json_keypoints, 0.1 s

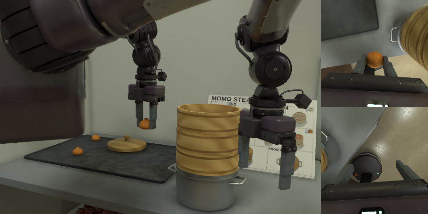R 473 -177 182, 0 0 -100, 0 -100 0, 110. L 356 208 213, 0 0 -100, 49 -87 0, 40. Base. Camera 61 -628 400, 37 92 -15, 93 -38 1
{"right": {"points": [472.9, -176.5, 302.4, 472.6, -111.6, 182.4, 472.6, -241.6, 182.5]}, "left": {"points": [356.3, 208.6, 333.1, 371.1, 182.0, 213.1, 341.5, 234.7, 213.0]}, "base": [0.0, 0.0, 0.000]}

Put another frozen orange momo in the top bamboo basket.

{"right": {"points": [473.1, -176.6, 302.3, 473.0, -111.5, 182.3, 473.0, -241.5, 182.3]}, "left": {"points": [371.2, 186.9, 379.0, 384.6, 165.0, 259.0, 357.7, 208.2, 258.9]}}
